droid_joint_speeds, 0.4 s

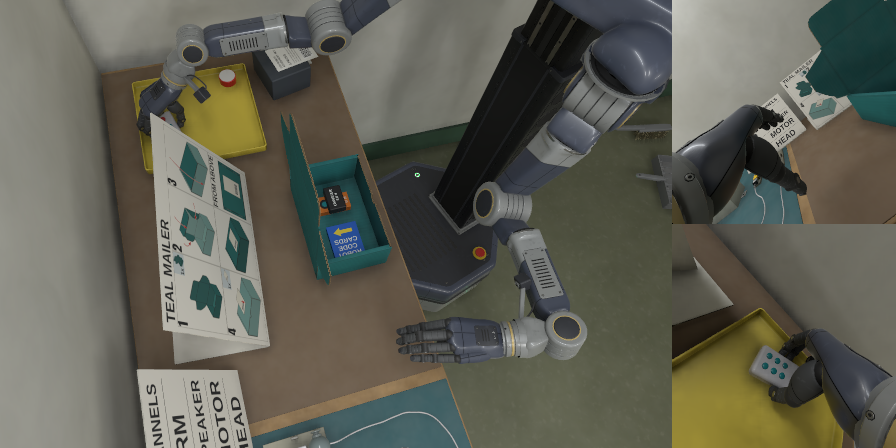R joints 26 50 -12 37 22 -52 -22, 676 -397 22, 0 0 -100, 100 -4 0, 49, tips 15 15 125, 24 79 126, 6 79 125, -10 40 66, -21 39 59. L joints 15 22 47 87 62 -97 -80, 486 356 140, 55 -34 -76, -66 39 -64, 96, tips 15 12 123, 21 -106 124, 4 -106 125, -13 -107 122, -28 -104 102. Torso joints 594. Base. Camera 781 410 1058, -28 -33 -90, -84 54 6

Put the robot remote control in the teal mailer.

[0.01, 0.00, 0.00, 0.12, -0.02, -0.11, 0.05, 0.66, 0.002, 0.018, -0.003, -0.003, -0.013, -0.003, 0.000, -0.013, -0.001, 0.000, 0.000, -0.009, 0.002, 0.000, -0.008, 0.00, 0.00, 0.00, 0.00, 0.00, 0.00, 0.00, 0.00, 0.000, 0.000, 0.000, 0.000, 0.000, 0.000, 0.000, 0.000, 0.000, 0.000, 0.000, 0.000, 0.000, 0.000, 0.000, 0.000, 0.000, 0.000, 0.000]
